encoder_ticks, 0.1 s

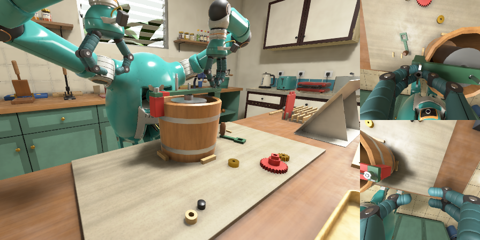R joints 129 88 -70 107 -63 109 -54, 431 -284 287, -2 -1 -100, 29 -96 0, 29, tips 0 -24 129, 12 22 131, -12 23 131. L joints 140 61 -83 104 -59 95 -12, 435 92 258, -3 1 -100, 7 -100 -2, 6, tips 0 12 145, 12 -10 146, -12 -13 146. Torso joints 385. Base. Camera 889 -399 296, -78 56 -28, 59 81 0
3521,3054,1251,3270,1335,3288,1439,29,0,-24,129,12,22,131,-12,23,131,3646,2741,1107,3233,1373,3128,1912,6,0,12,145,12,-10,146,-12,-13,146,385,0,0,2048

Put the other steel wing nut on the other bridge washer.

3518,3053,1250,3270,1334,3285,1439,29,0,-24,130,12,22,131,-12,23,130,3616,2736,1143,3241,1351,3147,1645,0,0,-2,139,12,-1,143,-12,1,141,386,0,0,2048
